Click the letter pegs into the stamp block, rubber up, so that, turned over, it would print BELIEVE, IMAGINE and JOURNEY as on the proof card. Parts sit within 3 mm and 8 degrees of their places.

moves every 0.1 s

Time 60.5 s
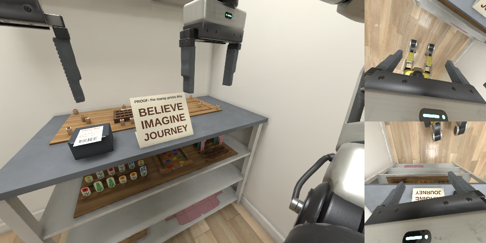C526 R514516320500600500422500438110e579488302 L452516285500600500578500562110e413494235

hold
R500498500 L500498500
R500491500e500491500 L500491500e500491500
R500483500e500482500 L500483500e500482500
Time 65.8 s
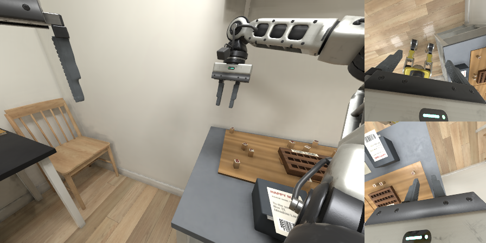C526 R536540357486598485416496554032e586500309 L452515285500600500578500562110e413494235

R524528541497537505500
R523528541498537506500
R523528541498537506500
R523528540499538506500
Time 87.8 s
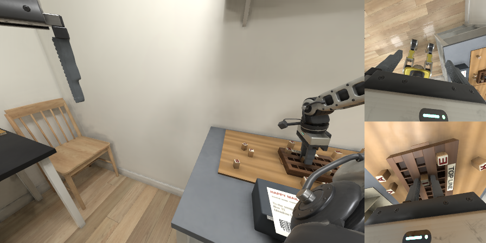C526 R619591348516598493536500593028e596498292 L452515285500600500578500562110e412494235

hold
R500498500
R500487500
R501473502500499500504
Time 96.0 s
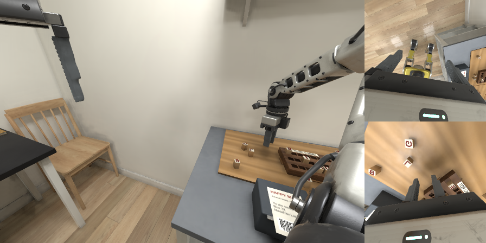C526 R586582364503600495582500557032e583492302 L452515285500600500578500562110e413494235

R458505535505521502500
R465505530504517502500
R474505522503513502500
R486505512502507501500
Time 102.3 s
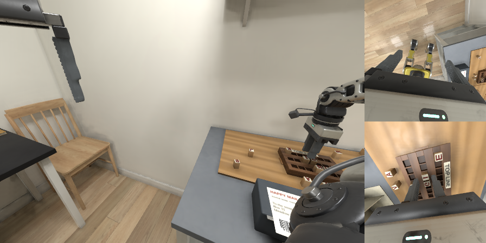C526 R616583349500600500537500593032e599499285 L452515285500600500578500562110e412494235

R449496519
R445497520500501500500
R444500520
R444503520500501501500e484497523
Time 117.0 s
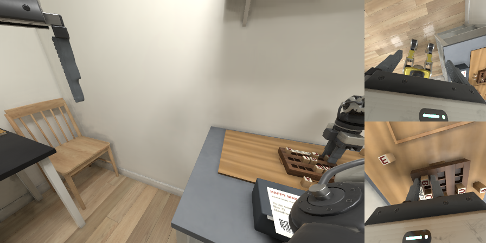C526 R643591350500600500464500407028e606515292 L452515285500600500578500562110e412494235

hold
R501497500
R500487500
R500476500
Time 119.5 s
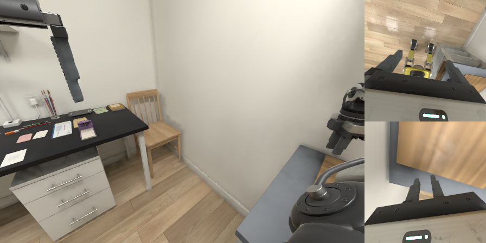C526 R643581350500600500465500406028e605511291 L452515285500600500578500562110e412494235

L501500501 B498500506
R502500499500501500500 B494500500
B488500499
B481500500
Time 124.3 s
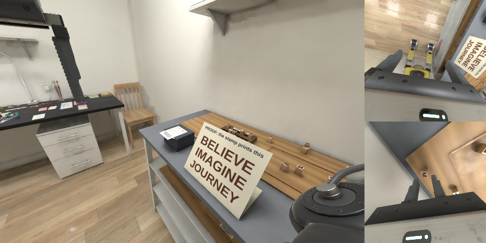C526 R678585325519598506406520472032e608513282 L452515285500600500578500562110e412494235

R510505502
R501502501
hold
hold
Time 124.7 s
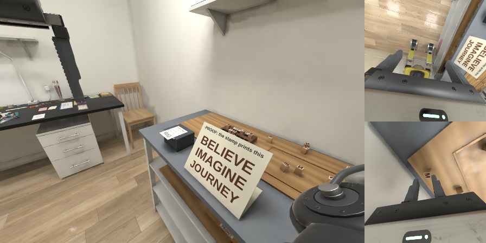C526 R679586326520598506406521473032e609515284 L452515285500600500578500562110e412494235

hold
R500500500
hold
hold
R499500501
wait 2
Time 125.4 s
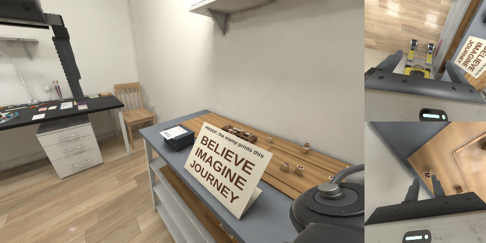C526 R679586326520598506406521473032e609515284 L452515285500600500578500562110e413494235

hold
R501508499
R501517498500499500500
R500521499
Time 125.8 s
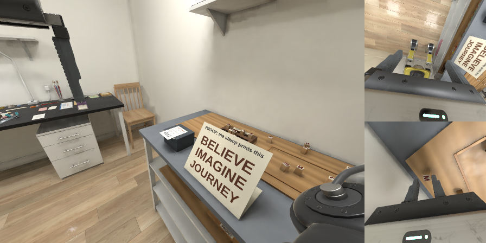C526 R679590325520598506406521472032e609517284 L452515285500600500578500562110e412494235

R500518500
R500512500
R500506500500500500477
hold
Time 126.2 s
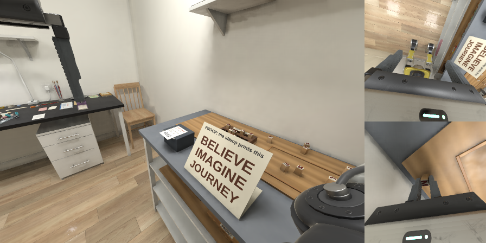C526 R679594325520598507406521472017e610519284 L452515285500600500578500562110e413494235

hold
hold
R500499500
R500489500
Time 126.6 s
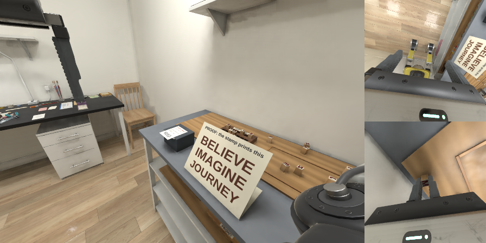C526 R679594325520598506406521472017e610519284 L452515285500600500578500562110e412494235

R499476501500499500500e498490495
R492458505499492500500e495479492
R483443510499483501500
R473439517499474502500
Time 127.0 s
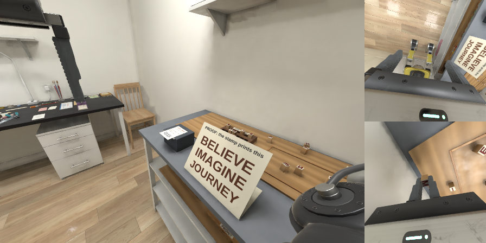C526 R674575328518598509412520456017e608511282 L452515285500600500578500562110e413494235

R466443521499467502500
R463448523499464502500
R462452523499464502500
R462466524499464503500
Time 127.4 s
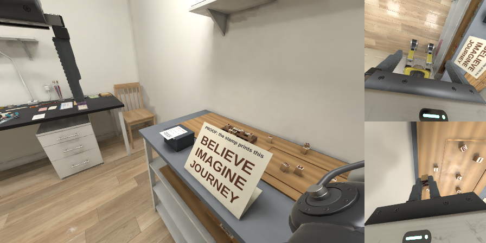C526 R658553338510598514445517418018e602500279 L452515285500600500578500562110e413494235

R462481524498463502500
R463492524498463501500
R463496523498464501500
R463499523498464501500
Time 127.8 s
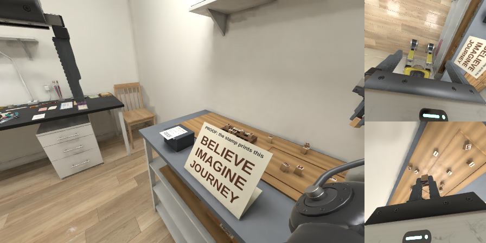C526 R642549348501599514496514401017e600498282 L452515285500600500578500562110e413494235

R463500523498464501500
R463500523498465500500
R463500523498465500500
R463500523498464499500
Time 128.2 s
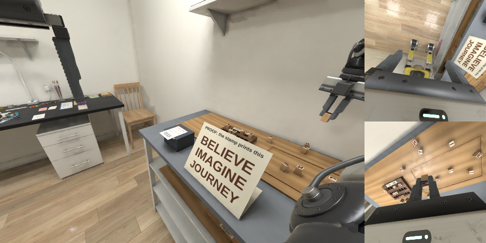C526 R627549358495600509547510412017e599498287 L452515285500600500578500562110e413494235

R463501523498464499500
R463501523499464499500
R463501523499464499500
R463501523499465499500
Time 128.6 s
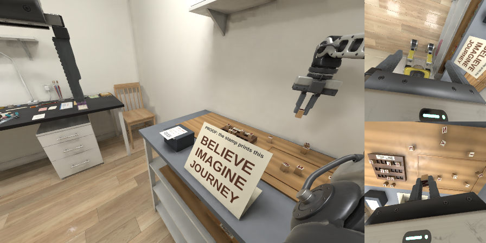C526 R611549368494600503586507449017e596500295 L452515285500600500578500562110e412494235

R463502523499465499500
R464507524500464498500
R464514523500464498500
R463528523500465498500
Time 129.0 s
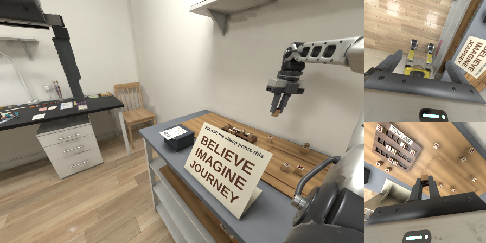C526 R595554378497600500600503499017e591502305 L452515285500600500578500562110e413494235

R463542523500465499500
R463549524501464499500
R465550523502465499500
R470542519502471499500
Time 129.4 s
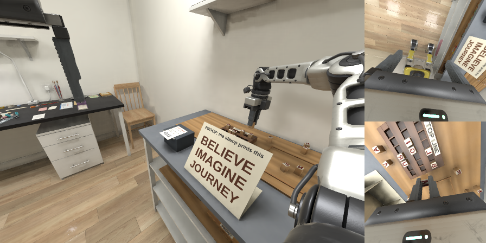C526 R580574387499600499587501549017e586510315 L452515285500600500578500562110e413494235

R478533514501479499500
R488520508501488500500
R496509503
R499502501
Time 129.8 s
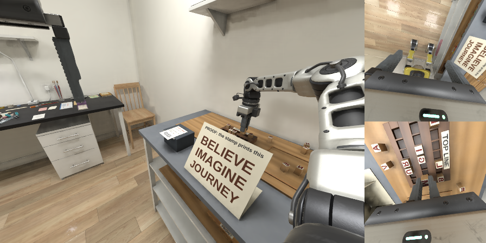C526 R575582390500600500579500561017e583514320 L452515285500600500578500562110e412494235

hold
hold
hold
R500506500
R500511501
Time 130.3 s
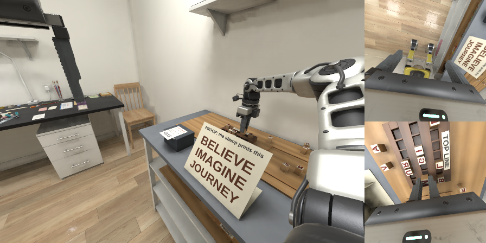C526 R575583390500600500579500561017e583514320 L452515285500600500578500562110e412494235

R501514501
R501512500
R500510500
R500509500
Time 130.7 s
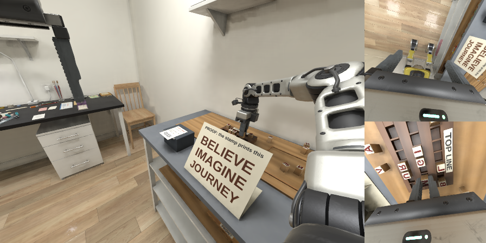C526 R575588391500600500579500561017e583516321 L452515285500600500578500562110e412494235

R500509500
R500509500
R500509500
R500509500
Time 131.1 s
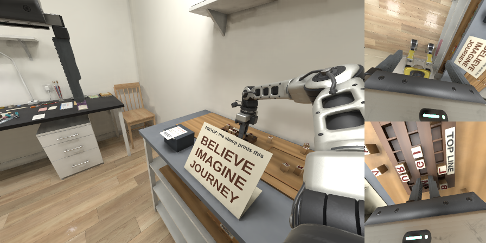C526 R575591391500600500579500561017e583517322 L452515285500600500578500562110e413494235

hold
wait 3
R500501500
R500500500500500500514
R500499500500500500511
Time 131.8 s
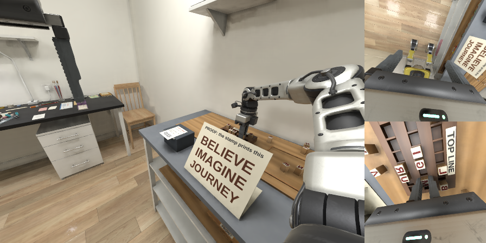C526 R575592391500600500579500561019e583518321 L452515285500600500578500562110e412494235

hold
hold
R500498500
R500487500
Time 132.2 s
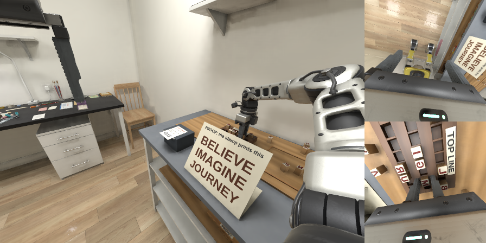C526 R575591391500600500579500561028e583517321 L452515285500600500578500562110e412494235

R500477498500500500504
R499479488500499500500
R497489476500497500500
R496495464500495500500e518480473
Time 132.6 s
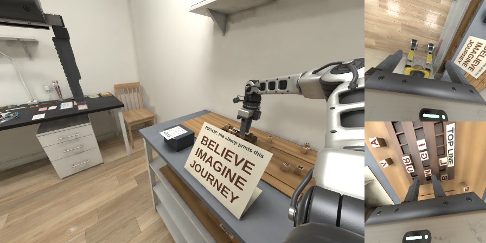C526 R575584385500600500578500563032e587513316 L452515285500600500578500562110e413494235

R496496456499495500500e515473468
R496497450499495500500e516475464
R496500447499495500500e515477462
R496502446499494500500
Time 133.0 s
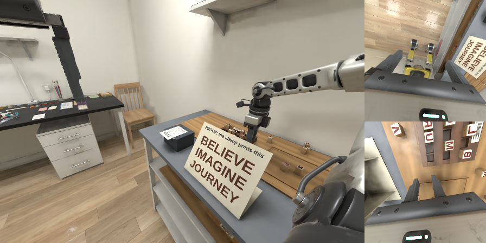C526 R573583365500600500573500569032e594503301 L452515285500600500578500562110e412494235

R495503447500494500500
R495504454500495500500
R497504465499496500500
R498504480
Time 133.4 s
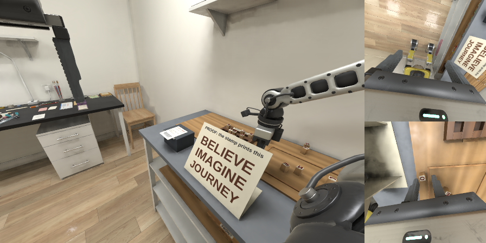C526 R571584346500600500567500574032e596495287 L452516285500600500578500562110e412494235

R499505492
R500504499
hold
hold
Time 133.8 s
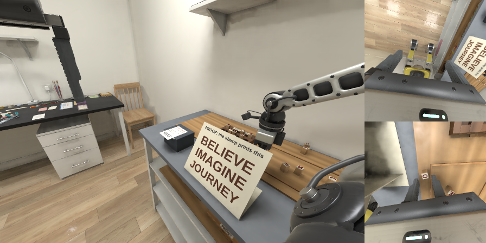C526 R571586344500600500567500574032e596495287 L452516285500600500578500562110e412494235

hold
R499508500
R499516500
R500520500
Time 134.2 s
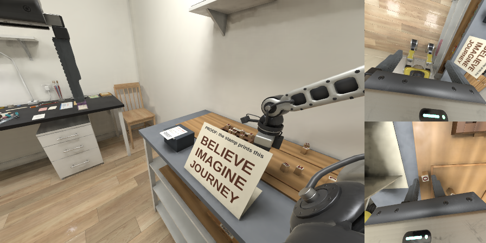C526 R570590344500600500567500574032e596496288 L452516285500600500578500562110e412494235

R500518500
R500512500
R500506500500501500477
hold
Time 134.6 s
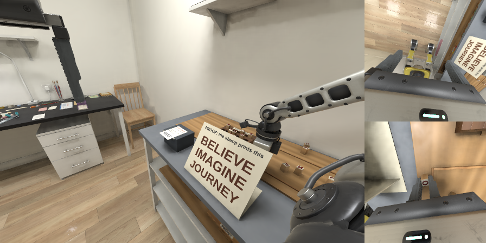C526 R571595344500600500568500574017e596498291 L452516285500600500578500562110e412494235

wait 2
R500499500
R500490500
R500479502
R499469514500501500500
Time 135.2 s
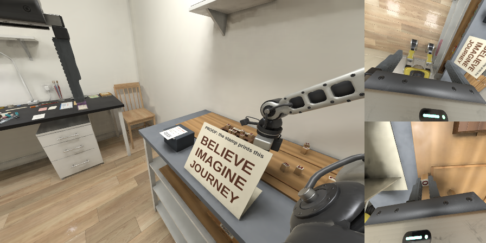C526 R570590344500600500568500574017e596496289 L452516285500600500578500562110e412494235

R497466528500503500500
R495476544500505500500
R495490555500507500500
R495500559500508500500
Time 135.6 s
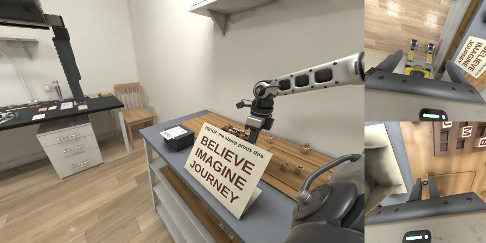C526 R569580361500600499572501569017e594500299 L452516285500600500578500562110e412494235

R495503557501507500500e482525544
R496502548501506499500
R497501538501505499500
R498502522501503500500
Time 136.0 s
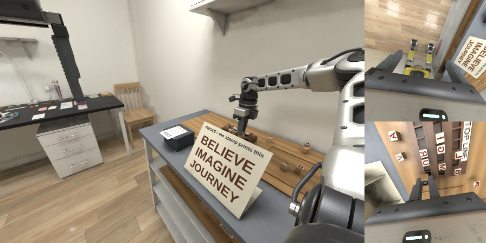C526 R567580382500600499579500562017e586509315 L452515285500600500578500562110e413494235

R499504509
hold
R500501500
hold
hold
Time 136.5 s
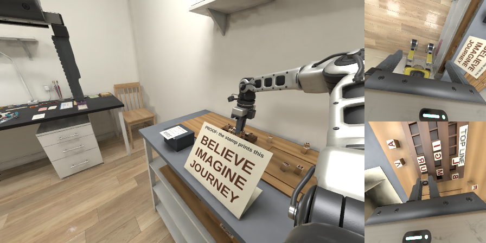C526 R567581384500600500579500561017e585510316 L452515285500600500578500562110e413494235

R500506500
R500511500
R500513499
R500512499
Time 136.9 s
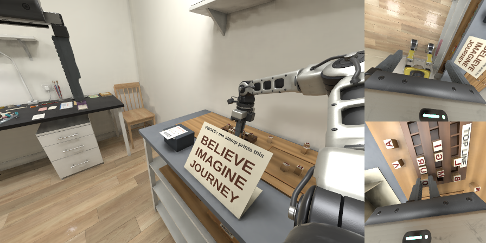C526 R567585384500600500579500561017e585511317 L452515285500600500578500562110e413494235

R500511500
R500509501
R500509500
R500509500
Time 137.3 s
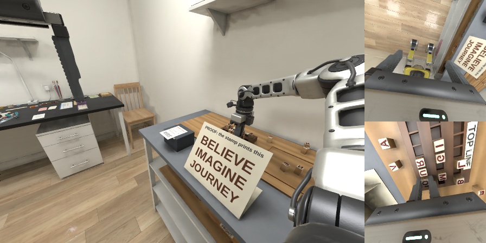C526 R567589384500600500579500561017e585513318 L452515285500600500578500562110e413494235

R500510500
R500510500
hold
hold
R500502500
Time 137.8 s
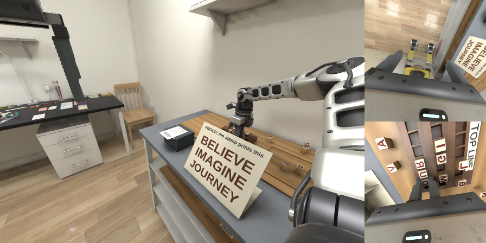C526 R567591384500600500579500561017e585513318 L452515285500600500578500562110e413494235

R500500500500500500515
R500499500500500500511
hold
hold
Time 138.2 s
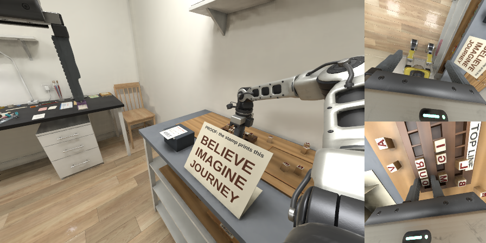C526 R567591384500600500579500561028e585513318 L452515285500600500578500562110e413494235

R500498500
R500487500
R500476500
R500476500
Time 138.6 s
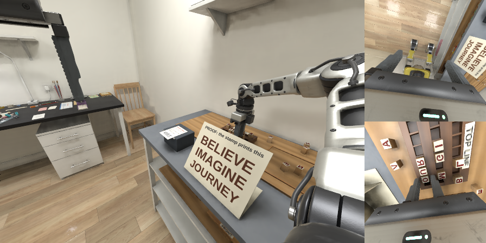C526 R567585384500600500579500561028e585511317 L452515285500600500578500562110e413494235

R500484500
R500493500
hold
hold
